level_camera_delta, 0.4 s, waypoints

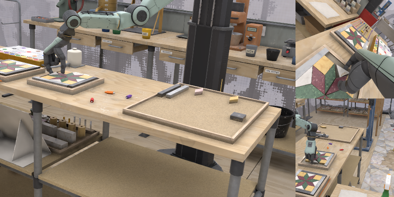R -404 486 1845, 22 97 -9, -90 23 36, 27, tips 19 24 148, 19 89 150, 7 52 89, -13 49 79. Base. Camera 535, 2 31 95, 100 -8 0

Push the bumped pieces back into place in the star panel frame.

R503499492500500500499t500500500i500499500m500500501r500500500 B500500500
